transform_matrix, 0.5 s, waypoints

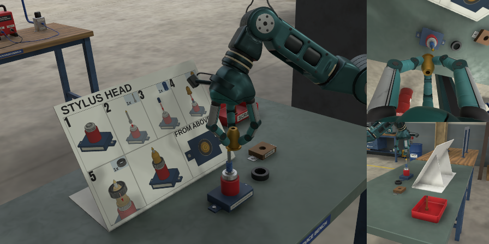R 454 410 1037, -1 0 -100, -25 -97 0, 22, tips 0 -19 151, 17 10 151, -17 10 151. Camera -39 997 1448, 67 -60 -43, -69 -71 -8
matrix: 0.967 -0.255 -0.005 0.454 -0.255 -0.967 0.000 0.410 -0.005 0.001 -1.000 1.037; gripper: 0.022; thumb: 0.000 -0.019 0.151; index: 0.017 0.010 0.151; middle: -0.017 0.010 0.151

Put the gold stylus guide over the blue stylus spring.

matrix: 0.967 -0.254 -0.003 0.475 -0.254 -0.967 0.002 0.402 -0.003 -0.001 -1.000 1.037; gripper: 0.007; thumb: 0.000 -0.008 0.146; index: 0.002 0.002 0.143; middle: -0.001 0.001 0.142
